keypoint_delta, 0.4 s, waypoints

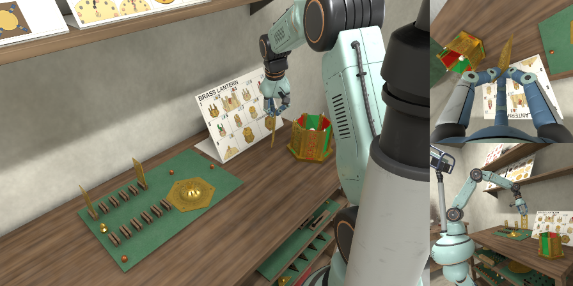R 181 506 900, 9 97 21, -95 2 31, 0, tips 0 -9 146, 5 3 145, -6 4 145. Base. Camera 1587, -3 57 82, 100 5 0

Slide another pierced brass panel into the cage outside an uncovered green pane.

R587489538528498487500500511t500520488i477486480m523486480
